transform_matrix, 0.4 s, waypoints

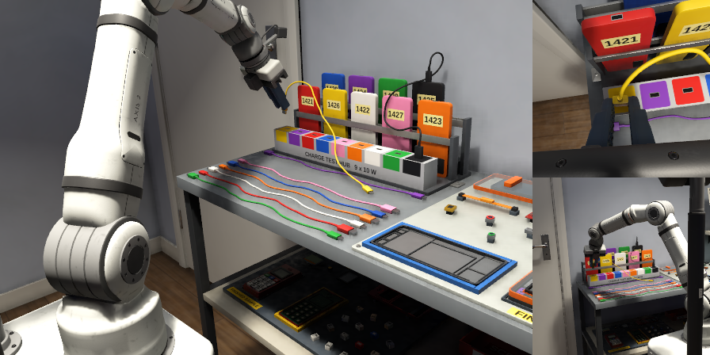R 667 242 911, 52 -3 -86, -14 -99 -4, 15. Base. Camera -181 -621 1152, 63 70 -34, 72 -69 -7
matrix: 0.846 -0.137 0.516 0.667 -0.140 -0.990 -0.033 0.242 0.515 -0.045 -0.856 0.911; gripper: 0.015
base: 0.000 0.000 0.000

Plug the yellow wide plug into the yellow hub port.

matrix: 0.821 -0.085 0.565 0.675 -0.068 -0.996 -0.051 0.241 0.567 0.003 -0.824 0.883; gripper: 0.000
